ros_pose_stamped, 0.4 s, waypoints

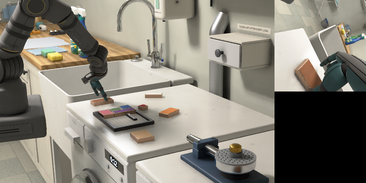R 404 127 881, 31 7 -95, -23 97 0, 48, tips 13 -2 105, 13 80 105, 5 37 62. Base. Camera 127 -1579 1373, 23 93 -27, 97 -25 -4
pose: {position: {x: 0.4045, y: 0.1266, z: 0.8813}, orientation: {x: -0.113, y: 0.981, z: 0.018, w: 0.160}}
gripper: {position: 0.0480}
thumb: {thumb_x: 0.0125, thumb_y: -0.0021, thumb_z: 0.1046}
index: {index_x: 0.0128, index_y: 0.0803, index_z: 0.1053}
middle: {middle_x: 0.0055, middle_y: 0.0366, middle_z: 0.0621}
base: {forward: 0.0000, left: 0.0000, turn_left: 0.000}

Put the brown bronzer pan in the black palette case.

pose: {position: {x: 0.4041, y: 0.1256, z: 0.8660}, orientation: {x: -0.108, y: 0.981, z: 0.020, w: 0.157}}
gripper: {position: 0.0240}
thumb: {thumb_x: 0.0125, thumb_y: 0.0141, thumb_z: 0.1047}
index: {index_x: 0.0128, index_y: 0.0618, index_z: 0.1054}
middle: {middle_x: 0.0055, middle_y: 0.0371, middle_z: 0.0617}
base: {forward: -0.0001, left: 0.0000, turn_left: 0.000}
